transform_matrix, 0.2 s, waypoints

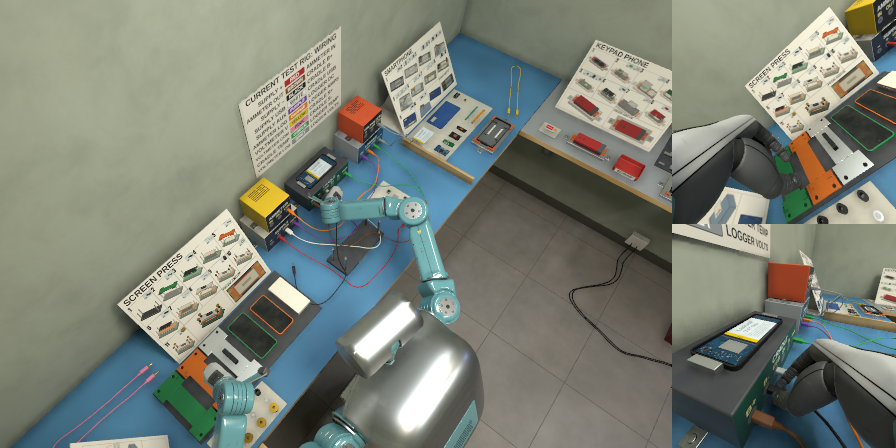R 738 -405 43, 58 0 -81, -1 -100 0, 0, tips 14 38 123, 16 57 125, 7 45 63. L 469 309 225, 1 -3 -100, -100 -7 0, 11, tips 15 -28 124, 15 -65 126, 6 -43 74. Base. Camera 51 343 1474, 34 -41 -85, -77 -63 -1
right matrix: 0.812 -0.009 0.583 0.738 -0.009 -1.000 -0.002 -0.405 0.583 -0.004 -0.812 0.043; gripper: 0.000; thumb: 0.014 0.038 0.123; index: 0.016 0.057 0.125; middle: 0.007 0.045 0.063
left matrix: 0.066 -0.998 0.007 0.469 -0.997 -0.067 -0.032 0.309 0.032 -0.004 -0.999 0.225; gripper: 0.011; thumb: 0.015 -0.028 0.124; index: 0.015 -0.065 0.126; middle: 0.006 -0.043 0.074
base: 0.000 0.000 0.000

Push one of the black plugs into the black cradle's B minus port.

right matrix: 0.811 -0.003 0.586 0.747 -0.005 -1.000 0.002 -0.403 0.586 -0.005 -0.811 0.041; thumb: 0.021 0.062 0.113; index: 0.021 0.032 0.113
left matrix: 0.066 -0.998 0.005 0.470 -0.997 -0.067 -0.032 0.309 0.032 -0.003 -0.999 0.224; thumb: 0.016 -0.028 0.124; index: 0.015 -0.066 0.125; middle: 0.006 -0.044 0.074
base: 0.000 0.000 0.001
